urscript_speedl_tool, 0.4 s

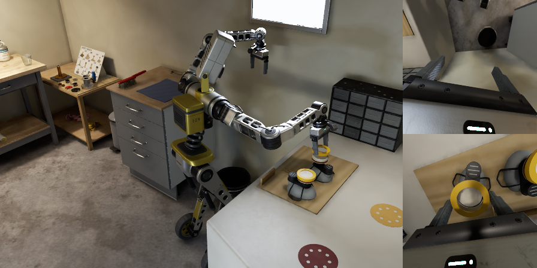R 551 999 1547, 13 98 -13, -70 0 -71, 83. L 312 788 2107, 0 100 0, -51 0 86, 110. Base. Camera 1160, -2 50 86, 100 4 0

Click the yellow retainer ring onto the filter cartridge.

speedl(in_tool([-0.001, 0.000, 0.007, 0.00, 0.00, 0.00]), a=5) # right
rq_move(84) # right
speedl(in_tool([0.000, 0.000, 0.000, 0.00, 0.00, 0.00]), a=5) # left
rq_move(0) # left
set_base([0.000, 0.000, 0.000])
